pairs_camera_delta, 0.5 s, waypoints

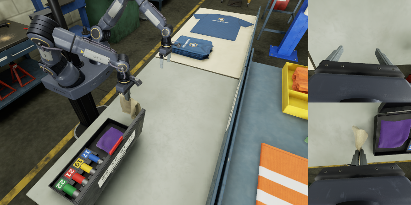R -145 -27 945, 0 69 73, -45 65 -61, 3. L 79 -279 1216, -1 77 64, -49 55 -68, 101. Base. Camera 855, -1 -69 -73

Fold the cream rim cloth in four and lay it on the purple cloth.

R: position x=+0 y=+0 z=+0 grip=-3 | L: position x=+0 y=+0 z=+0 | base forward=+0 left=+0 turn_left=+0.0
